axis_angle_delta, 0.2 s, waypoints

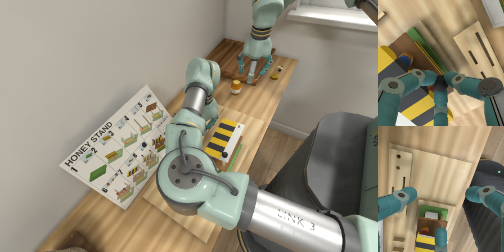R 465 -230 283, 0 0 -100, -96 28 0, 69, tips 0 -42 147, 37 22 146, -37 21 147. L 526 31 204, 0 0 -100, 100 -6 0, 13, tips 0 14 146, 13 -8 146, -13 -8 146. Base. Camera 328 350 728, 39 -46 -80, -84 -54 -10

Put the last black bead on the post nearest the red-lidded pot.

right position: 0.0 0.0 0.0; gripper: 7.0; thumb: 0.0 0.0 0.0; index: 0.0 0.0 0.0; middle: -0.1 0.0 0.0
left position: -5.2 -3.8 2.7; rotation: 0.01 0.01 -1.00 7.0; gripper: 0.0; thumb: 0.0 -1.0 -0.5; index: -1.2 0.7 -0.6; middle: 1.3 0.8 -0.7
base: 0.0 0.0 0.0
